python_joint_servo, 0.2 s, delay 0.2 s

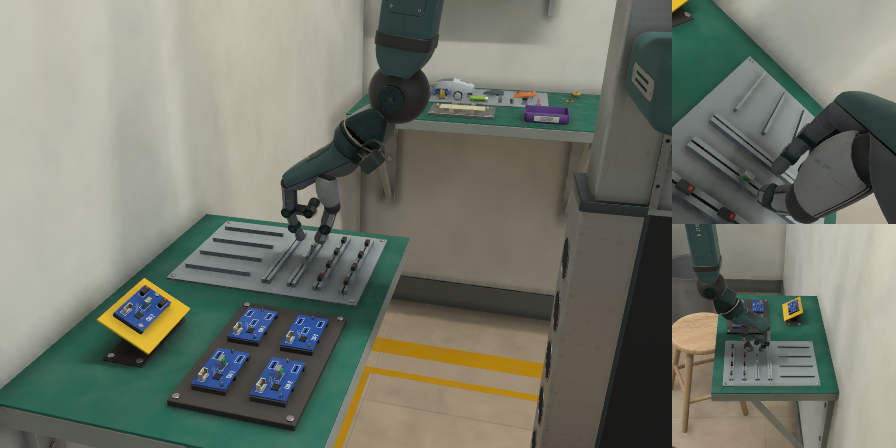R joints 97 54 119 -31 -2, 16 -491 48, -3 -2 -100, -8 -100 2, 5, tips 15 33 124, 15 61 125, 7 44 74. Torso joints 755. Base. Camera 793 -258 427, -88 -22 -41, -24 97 0
arm.servo_j([1.687, 0.949, 2.076, -0.549, -0.041])
arm.gripper.move(0.005)
arm.move_thumb(0.015, 0.033, 0.124)
arm.move_index(0.015, 0.061, 0.125)
arm.move_middle(0.007, 0.044, 0.074)
torso.move(0.755)
base.move(0.000, 0.000, 0.000)

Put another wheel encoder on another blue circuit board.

arm.servo_j([1.669, 0.979, 2.053, -0.553, -0.029])
arm.move_index(0.015, 0.062, 0.125)
